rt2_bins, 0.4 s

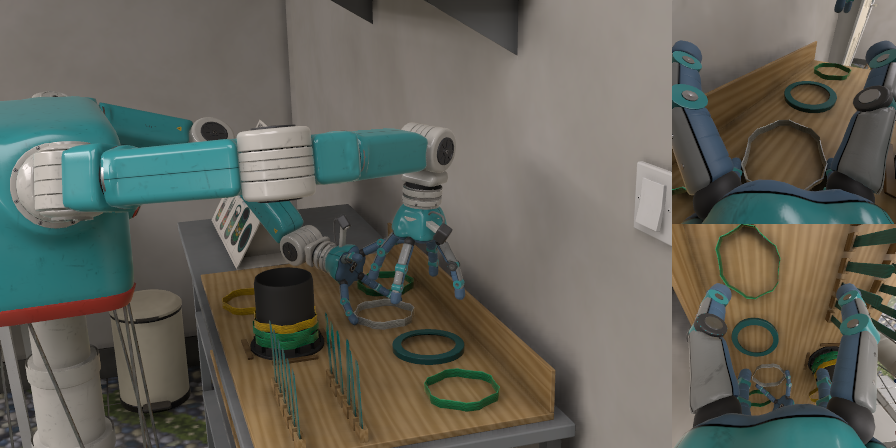R 531 -348 1002, -8 3 -100, -66 75 8, 126, tips 0 -72 123, 72 0 123, 0 72 124, -72 0 123. L 585 -79 904, 45 -88 -14, -59 -41 69, 126, tips 0 91 111, 91 0 111, 0 -90 112, -90 0 112. Base. Camera -2 -1533 1492, 31 91 -29, 94 -34 -4

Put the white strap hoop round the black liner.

0 130 121 120 129 129 146 0 128 128 128 128 128 128 128 128 128 128 128 128 128 128 126 128 128 128 0 128 121 133 121 128 133 128 133 132 133 128 131 128 128 128
